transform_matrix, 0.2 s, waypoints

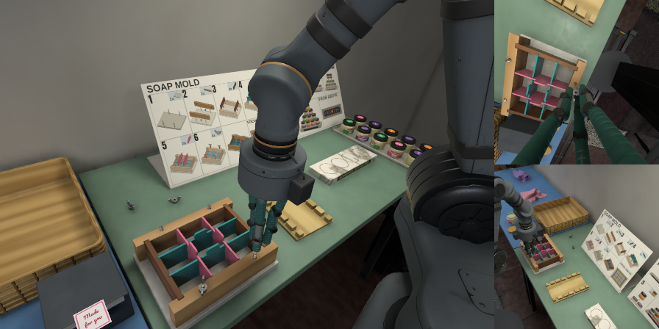R 359 -43 127, 0 0 -100, -58 -82 0, 15. Base. Camera 163 255 539, 52 -64 -57, -74 -67 8
matrix: 0.818 -0.576 -0.001 0.359 -0.576 -0.818 0.002 -0.043 -0.002 -0.001 -1.000 0.127; gripper: 0.015
base: 0.000 0.000 0.000

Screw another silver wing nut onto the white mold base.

matrix: 0.817 -0.577 0.000 0.359 -0.577 -0.817 0.004 -0.043 -0.002 -0.003 -1.000 0.124; gripper: 0.000
